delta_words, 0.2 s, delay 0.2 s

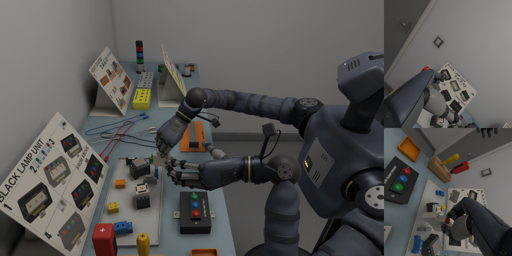R -69 576 734, -40 91 15, -37 -1 -93, 3, tips 15 33 124, 16 60 125, 6 44 65, -10 41 57, -21 41 52. L 11 404 513, -66 17 73, 74 -4 68, 96, tips 15 12 123, 21 -106 124, 4 -106 125, -13 -107 122, -28 -104 102. Base. Camera 753, 3 54 84, 100 -5 0

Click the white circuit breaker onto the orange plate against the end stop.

R right 32 down 6 away 95 ccw 8 close 3t504535483i507466481m500501498r499502498l500501499 L right 0 tipaway 0 B500500500
